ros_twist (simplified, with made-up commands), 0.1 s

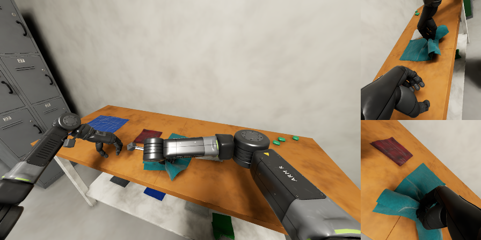R 504 -8 947, 0 0 -100, 92 -39 0, 0, tips 18 49 120, 20 62 126, 4 56 124, -13 52 122, -28 54 110. L 570 238 985, 0 0 -100, -27 96 0, 32, tips 15 -23 124, 21 -70 125, 4 -70 125, -12 -71 122, -27 -73 109. Head -10 30. Camera 94 -14 1435, 84 -15 -52, -17 -99 1

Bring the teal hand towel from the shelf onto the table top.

right_twist: {linear: {x: -0.019, y: 0.015, z: -0.091}, angular: {x: 0.00, y: 0.00, z: 0.00}}
right_gripper: {position: 0.000}
right_thumb: {thumb_x: 0.000, thumb_y: 0.000, thumb_z: 0.000}
right_index: {index_x: 0.000, index_y: 0.000, index_z: 0.000}
right_middle: {middle_x: 0.000, middle_y: 0.000, middle_z: 0.000}
right_ring: {ring_x: 0.000, ring_y: 0.000, ring_z: 0.000}
right_little: {little_x: 0.000, little_y: 0.000, little_z: 0.000}
left_twist: {linear: {x: 0.000, y: 0.000, z: 0.000}, angular: {x: 0.00, y: 0.00, z: 0.00}}
left_gripper: {position: 0.032}
left_thumb: {thumb_x: 0.000, thumb_y: 0.000, thumb_z: 0.000}
left_index: {index_x: 0.000, index_y: 0.000, index_z: 0.000}
left_middle: {middle_x: 0.000, middle_y: 0.000, middle_z: 0.000}
left_ring: {ring_x: 0.000, ring_y: 0.000, ring_z: 0.000}
left_little: {little_x: 0.000, little_y: 0.000, little_z: 0.000}
head: {pan: 0.00, tilt: 0.00}
